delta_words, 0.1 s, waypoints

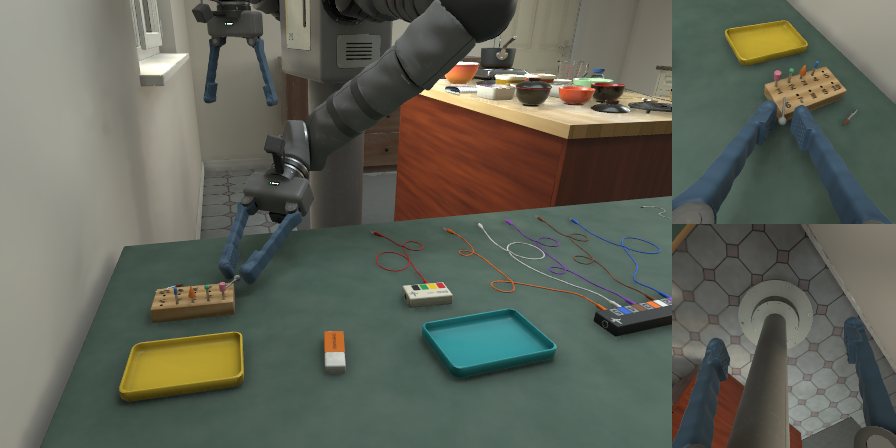R -195 125 960, 0 100 0, -96 0 27, 124. L -133 303 561, -32 51 -80, -93 0 37, 17. Camera 336, 0 39 92, 100 -1 0

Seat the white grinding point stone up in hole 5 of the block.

R right 0 L down 12 ccw 1
